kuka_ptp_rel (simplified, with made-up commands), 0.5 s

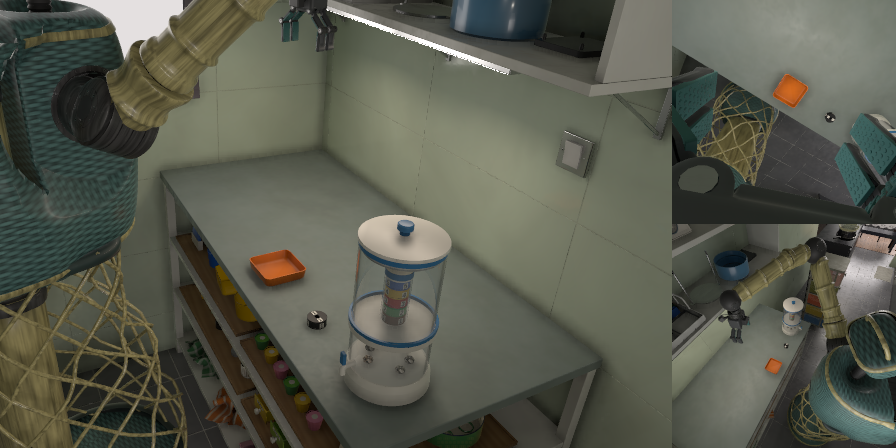R joints 151 37 47 111 -46 -79 51, 616 -159 573, 0 0 -100, 0 -100 0, 112. Torso joints 779. Base. Camera -440 -1254 884, 66 59 -47, 69 -72 7

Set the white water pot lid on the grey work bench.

SET_base({forward 0.0, left 0.0, turn_left -15.38})
